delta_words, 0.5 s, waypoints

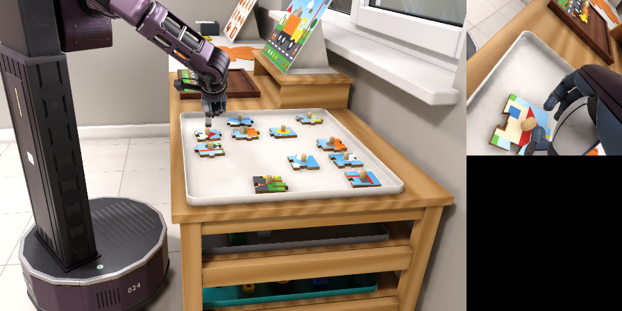R -57 382 984, 0 100 0, -4 0 100, 12, tips 14 22 91, 14 57 92, 5 37 62, -9 34 55, -18 33 50. Base. Camera 1161, 1 43 90, 100 -2 0

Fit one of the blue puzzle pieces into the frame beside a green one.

R down 24 away 2 tipaway 0 close 8t500505500i500493499m500500501r501500500l500500500 B500500500
